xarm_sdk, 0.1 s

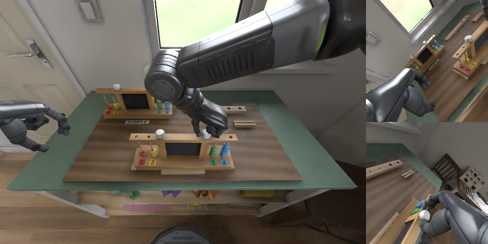R 412 -71 179, -1 0 -100, 12 -99 0, 29, tips 14 24 124, 25 68 126, 7 68 125, -10 43 57, -22 42 51. L 356 329 224, 0 0 -100, -97 26 0, 37, tips 15 -20 124, 24 -72 125, 6 -73 125, -10 -40 66, -22 -39 59. Base. Head 0 37. Camera 157 2 491, 69 0 -72, 0 -100 0
right.set_servo_cartesian([412.3, -70.7, 179.3, 180.0, 0.3, 6.9])
right.set_gripper_position(256)
right.move_thumb(14.1, 24.1, 124.3)
right.move_index(24.5, 67.8, 125.9)
right.move_middle(6.5, 68.3, 125.4)
right.move_ring(-10.0, 43.0, 56.5)
right.move_little(-22.0, 41.9, 51.5)
left.set_servo_cartesian([356.1, 329.3, 224.1, 179.8, 0.0, -104.9])
left.set_gripper_position(331)
left.move_thumb(15.0, -20.3, 124.3)
left.move_index(23.6, -72.5, 125.2)
left.move_middle(6.2, -72.9, 125.2)
left.move_ring(-9.7, -40.1, 65.8)
left.move_little(-21.5, -38.9, 59.2)
base.move(0.0, 0.0, 0.0)
head.move(-0.1, 37.1)

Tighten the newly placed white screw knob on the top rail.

right.set_servo_cartesian([412.3, -71.4, 179.4, 180.4, 0.3, 29.9])
right.set_gripper_position(314)
right.move_thumb(15.0, 20.9, 124.3)
right.move_index(23.5, 71.8, 125.9)
right.move_middle(6.5, 71.1, 125.4)
right.move_ring(-10.0, 41.0, 62.5)
right.move_little(-21.1, 39.9, 56.5)
left.set_servo_cartesian([356.1, 329.4, 224.1, 179.8, 0.0, -104.9])
left.set_gripper_position(334)
left.move_thumb(14.8, -19.7, 123.8)
left.move_index(23.7, -71.7, 125.2)
left.move_middle(6.2, -73.8, 125.1)
left.move_ring(-9.8, -40.1, 65.9)
left.move_little(-21.6, -39.5, 59.2)
base.move(0.1, -0.1, 0.0)
